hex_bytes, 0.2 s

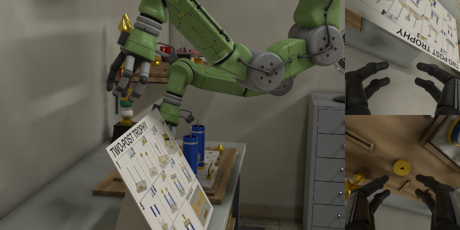R -50 429 1622, -32 94 -13, 37 0 -93, 58, tips 19 -37 147, 18 37 147, -18 37 147, -18 -37 147. L -116 187 1164, -38 92 -12, 31 1 -95, 54, tips 18 35 134, 18 -35 134, -18 -34 134, -18 35 134. Base. Camera 1270, 0 19 98, 100 0 0

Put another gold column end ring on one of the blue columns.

81880182C8008008008A680080080080080080080080080080080080080080080080080080091E800800800800800800800800800800800800800800800
